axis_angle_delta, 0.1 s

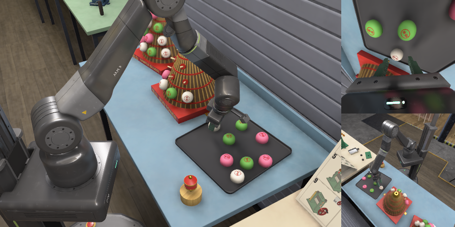R 501 282 63, -10 42 -90, -51 -80 -31, 55. Base. Camera 434 -615 864, -8 76 -65, 100 6 -6

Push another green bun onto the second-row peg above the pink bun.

position: 2.5 -2.4 -0.1; rotation: -0.56 -0.36 0.75 18.8
base: 0.0 0.0 0.0
